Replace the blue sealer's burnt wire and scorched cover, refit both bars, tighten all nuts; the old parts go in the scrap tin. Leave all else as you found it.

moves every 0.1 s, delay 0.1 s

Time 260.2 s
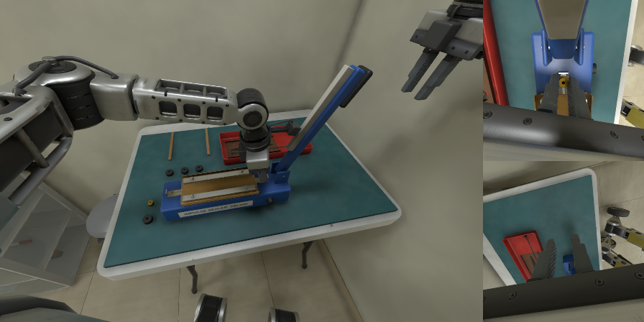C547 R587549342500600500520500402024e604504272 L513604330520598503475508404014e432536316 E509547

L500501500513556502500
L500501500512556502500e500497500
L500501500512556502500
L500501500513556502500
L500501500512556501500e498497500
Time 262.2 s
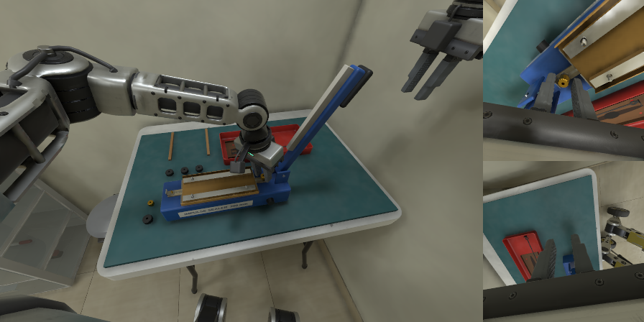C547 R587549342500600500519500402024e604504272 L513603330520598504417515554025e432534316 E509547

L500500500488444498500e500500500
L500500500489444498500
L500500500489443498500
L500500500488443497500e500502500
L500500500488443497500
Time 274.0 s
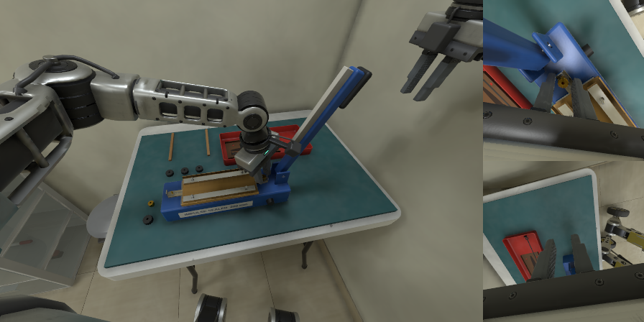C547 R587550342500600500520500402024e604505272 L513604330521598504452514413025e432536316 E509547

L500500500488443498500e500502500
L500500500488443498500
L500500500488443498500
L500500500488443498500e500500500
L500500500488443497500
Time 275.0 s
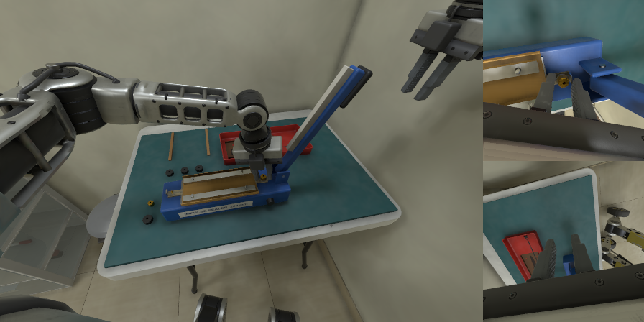C547 R587550342500600500520500402024e604505272 L513604330520598504598480494025e432539316 E509547

hold
hold
L500500500500500500475
hold
L500500500
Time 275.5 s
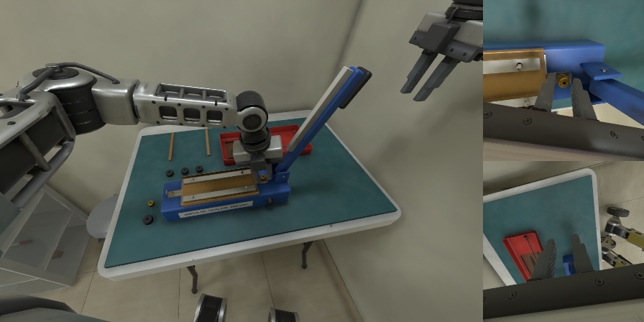C547 R587550342500600500520500402024e604505272 L513605330521598504598480496015e432539316 E509547

hold
L500500500502513500500
L500500500507536501500
L500500500511552502500e500497500
L500500500512556502500
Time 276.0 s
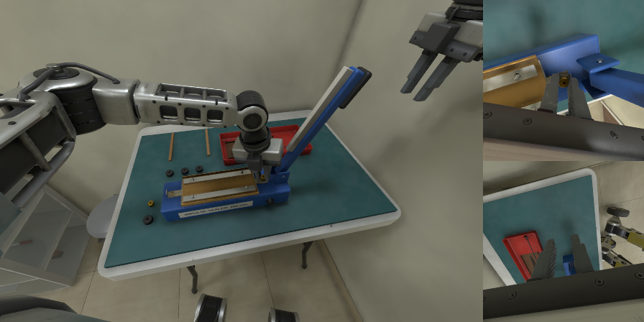C547 R587550342500600500520500402024e604505272 L513605330520598504586484452014e432539316 E509547

L500500500512556502500
L500500500512557502500e502495501
L500500500512557502500
L500500500512557502500
L500500500512557503500
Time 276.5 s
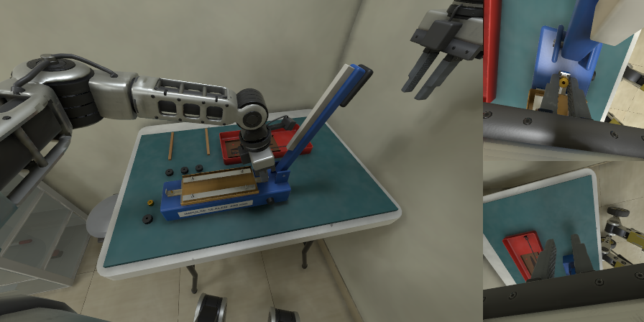C547 R587549342500600500519500402024e604504272 L513604330521598503499504400014e432536316 E509547

L500500500513557503500e501496500
L500500500513557502500
L500500500513557501500
L500500500513557502500e499497500
L500500500512557502500
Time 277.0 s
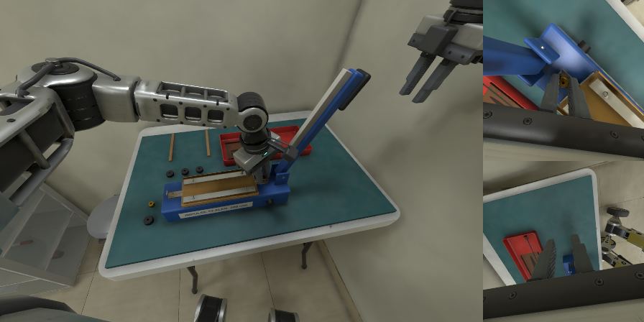C547 R587551342500600500520500402024e604505272 L513605330520598504412520456014e433537316 E509547

L500501500512557502500
L500501500512557501500e498497500
L500501500512557501500
L500501500512556502500
L500501500509544502500
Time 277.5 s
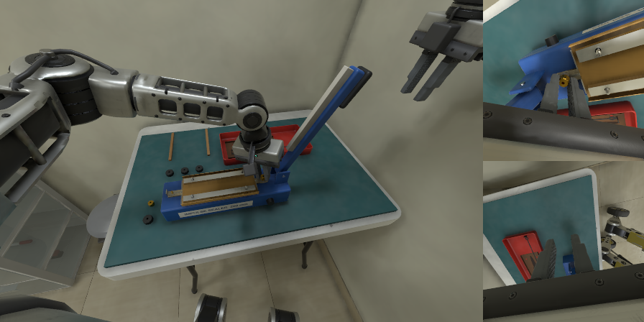C547 R587550342500600500519500402024e604505272 L513604330520598504421514559014e433535316 E509547

L500501500504522501500
hold
hold
L500501500500499500511
hold
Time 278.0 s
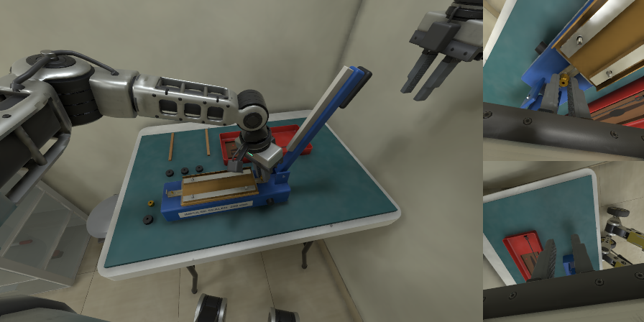C547 R587550342500600500520500402024e604505272 L513604330520598504434511574015e433535316 E509547

hold
hold
L500500500499496499500
L500500500495476499500e499497500
L500500500491455498500
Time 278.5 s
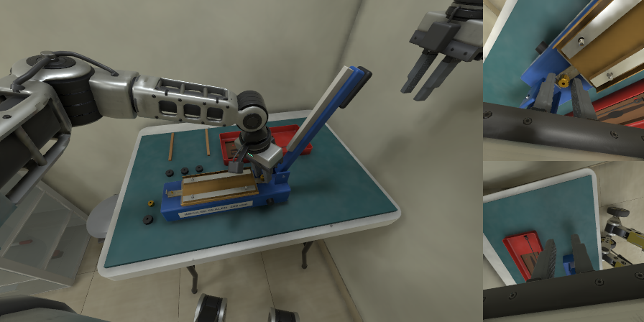C547 R587550342500600500520500402024e604505272 L513604330520598504423514562025e433535316 E509547

L501499500489445498500
L500500500488443498500e500501500
L500500500488443498500
L500500500488443498500
L500500500488443498500e500501500
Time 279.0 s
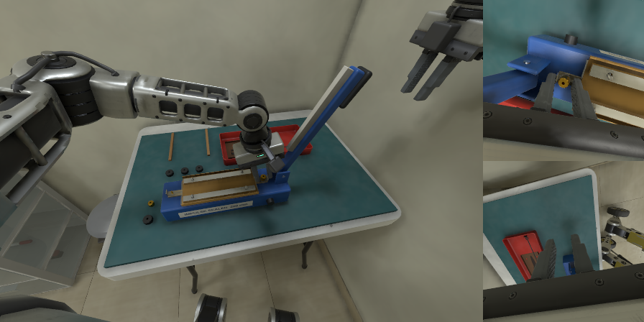C547 R587549342500600500520500402024e604505272 L513604330520598504410520461025e433536316 E509547

L500500501488444497500
L500500500489444497500
L499500500488443498500e500501500
L500500500488443498500
L501500500488443498500
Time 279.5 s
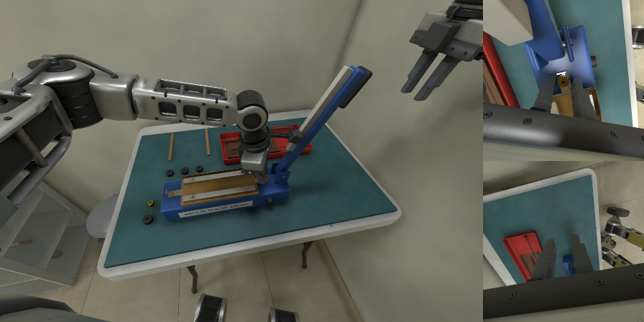C547 R587549342500600500520500402024e604505272 L513604330520598504493506400025e432536316 E509547

L500501499488443498500e501503500
L500500500488443498500
L500500500488444498500e500500500
L500500500488444497500
L500500500488443497500
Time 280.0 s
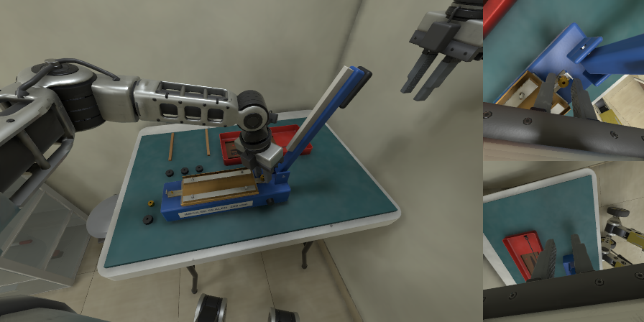C547 R587550342500600500520500402024e604505272 L513604330520598504583485446025e432538316 E509547

L500500500489447498500
L500500500493467499500
L500500500498488500500
hold
hold
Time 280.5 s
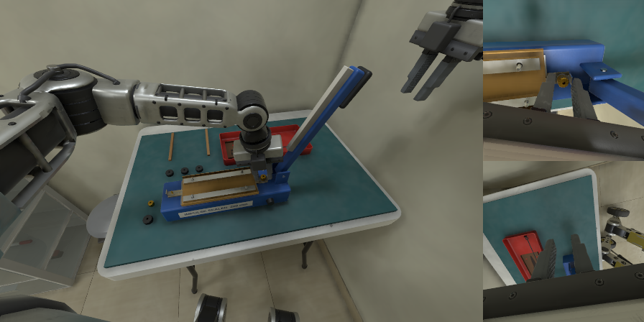C547 R587550342500600500519500402024e604505272 L513604330520598504598480496025e432539316 E509547

L500500500500500500475
hold
hold
hold
L500500500501504500500e499497500
L500500500505524500500e499496500
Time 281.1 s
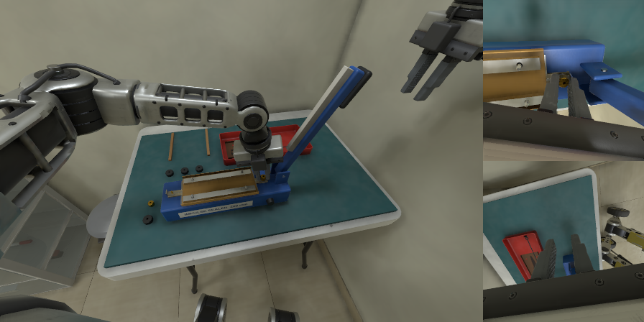C547 R587550342500600500520500402024e604504272 L513604330520598504598480495014e432539316 E509547

L500500500509545501500
L500500500511555502500
L500500500512557502500e500497500
L500500500512557502500
L500500500512557502500
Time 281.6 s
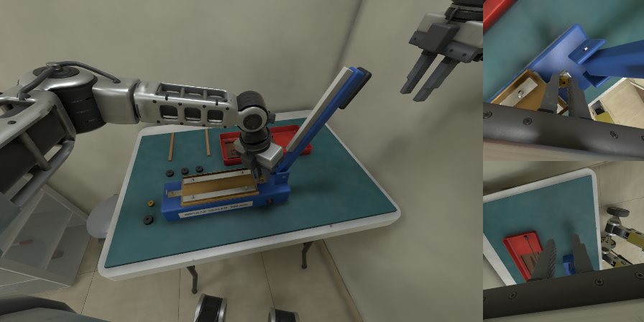C547 R587550342500600500520500402024e604505272 L513605330520598504558491419014e432538316 E509547

L500500500512557502500e502495501
L500500500512556503500
L500500500513557503500
L500500500513557502500
L500500500513557502500e500496500
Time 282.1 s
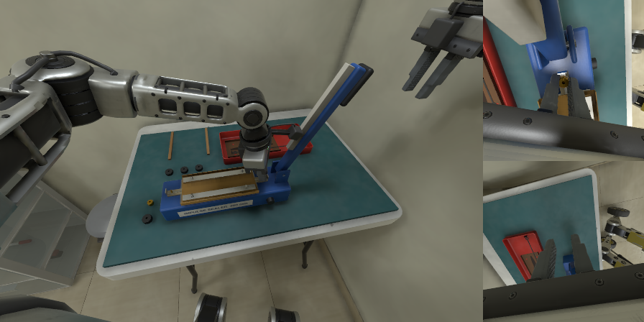C547 R587548342500600500519500402024e603504272 L513603330520598503457512410014e432535316 E509547

L500500500512557502500
L500500500512557502500
L500500500512557501500e499497500
L500500500513557501500
L500500500513557501500
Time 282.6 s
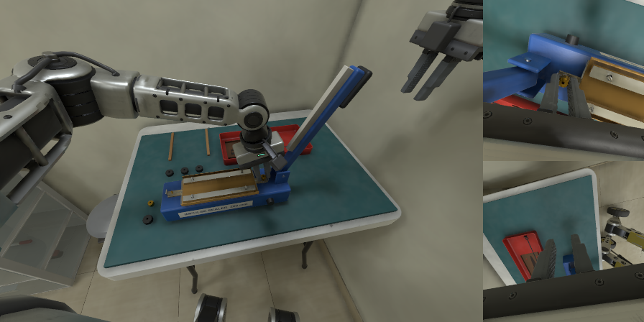C547 R587550342500600500520500402024e604505272 L513604330520598503402520498014e433535316 E509547

L500501500512557502500
L500501500511553502500e500499500
L500501500507533501500
hold
hold
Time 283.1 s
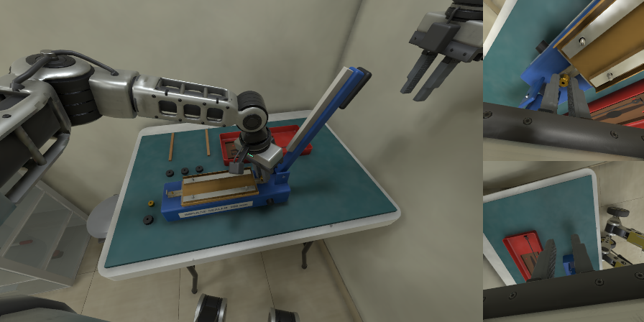C547 R587550342500600500520500402024e604505272 L513605330521598505433511573014e432535316 E509547

hold
L500501500500500500511
hold
hold
hold
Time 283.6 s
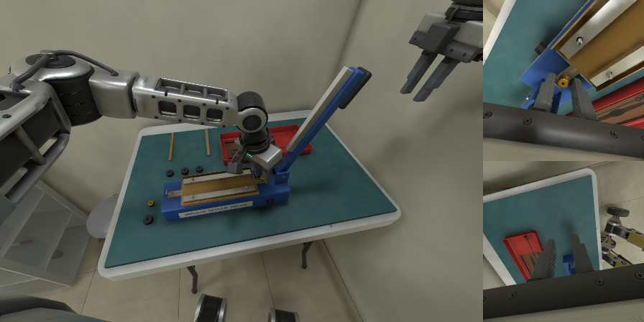C547 R587550342500600500520500402024e604505272 L513605330521598505433511574025e432535316 E509547

L500500500497487500500
L500500500492464499500e500500500
L500500500489449498500
L500499500488444498500e499499500
L500500500488443498500
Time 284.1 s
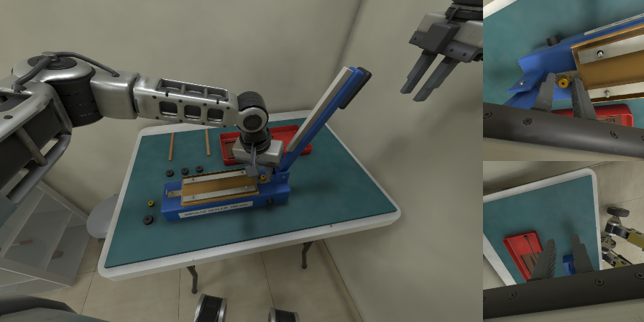C547 R587550342500600500519500402024e604505272 L513605330520598504403519515025e433535316 E509547

L500500500489443498500
L500500500489443498500
L500500500488443497500e500500500
L500500501488443497500
L500500501488443498500
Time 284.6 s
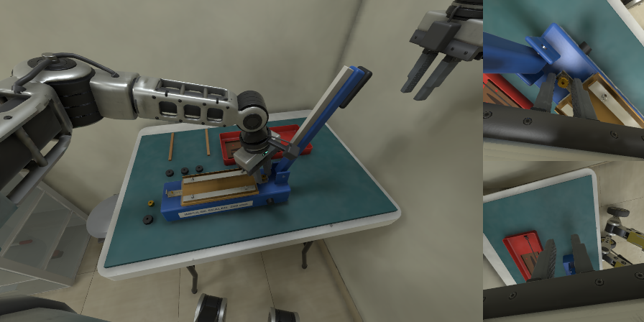C547 R587550342500600500520500402024e604505272 L513605330520598504443515419025e432536316 E509547

L500500500488443498500
L500500499488444498500e500500500
L500500499488444498500
L501500500488443498500
L500500500488443498500
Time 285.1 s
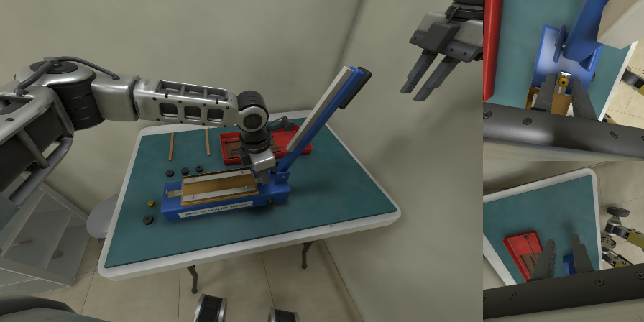C547 R587550342500600500520500402024e604505272 L513605330520598504544494411025e432538316 E509547

L500500500489443497500e500501500
L500500500488443497500
L500500500488443498500
L500501500491456499500
L500500500496479499500
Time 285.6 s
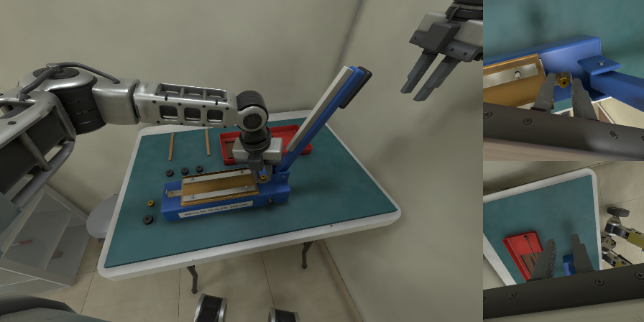C547 R587550342500600500519500402024e604505272 L513605330520598504598480491025e432539316 E509547

hold
hold
hold
L500500500500500500475
hold
hold
